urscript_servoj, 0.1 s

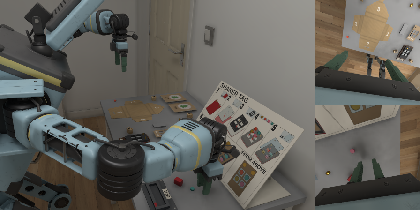R joints 117 61 -92 86 89 -84 28, 552 -431 40, 1 1 -100, -6 -100 -1, 28. L joints 152 49 -99 106 -66 98 -122, 467 243 255, 0 0 -100, 0 -100 0, 110. Torso joints 357. Base. Camera 157 -934 622, 36 83 -43, 92 -39 4
servoj([2.0411, 1.0728, -1.6012, 1.4937, 1.5480, -1.4684, 0.4855]) # right
rq_move(191) # right
servoj([2.6483, 0.8525, -1.7336, 1.8571, -1.1596, 1.7107, -2.1356]) # left
rq_move(0) # left
set_torso([0.357])
set_base([0.000, 0.000, 0.0000])

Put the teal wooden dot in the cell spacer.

servoj([2.0072, 1.0682, -1.6036, 1.5030, 1.5354, -1.4366, 0.5000]) # right
